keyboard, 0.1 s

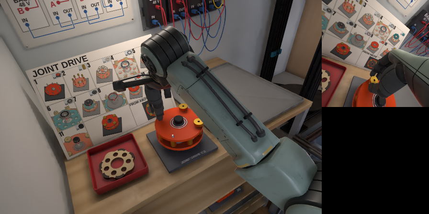R -51 375 461, 0 100 0, -19 0 98, 19, tips 20 35 149, 31 73 150, 8 74 150, -14 52 68. Base. Camera 504, -7 62 78, 99 11 0

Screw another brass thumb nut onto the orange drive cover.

> a1 f4 x15
